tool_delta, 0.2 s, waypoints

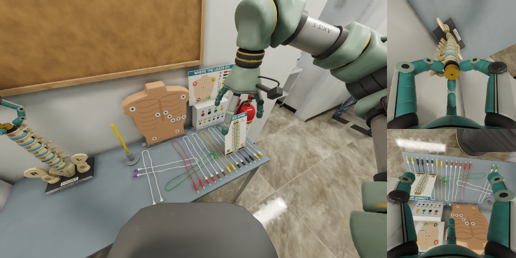R 128 249 326, 0 100 0, -100 0 -2, 142, tips 0 -82 147, 71 41 147, -71 41 147. L -626 301 317, 1 100 0, 42 0 -91, 34, tips 0 25 133, 21 -12 133, -22 -12 133. Base. Camera 1429, 0 69 72, 100 0 0

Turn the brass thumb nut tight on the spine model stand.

Rt500500500i500500500 L500499500500500479499i500500500m500500500 B500500500
